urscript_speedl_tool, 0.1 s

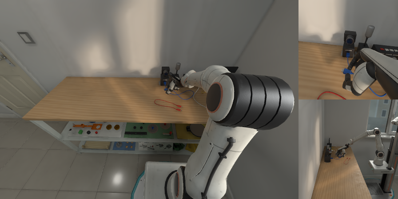R 147 557 660, -45 89 10, 27 3 96, 4, tips 24 49 154, 25 86 156, 9 64 89, -14 61 79, -31 59 72. Base. Camera 614, 0 71 71, 100 0 0

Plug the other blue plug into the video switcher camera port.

speedl(in_tool([-0.107, 0.082, -0.059, -0.31, 0.00, 0.62]), a=5)
rq_move(255)
set_thumb([0.000, 0.000, 0.000])
set_index([0.000, 0.000, 0.000])
set_middle([0.000, 0.000, 0.000])
set_ring([0.000, 0.000, 0.000])
set_little([0.000, 0.000, 0.000])
set_base([0.000, 0.000, 0.00])
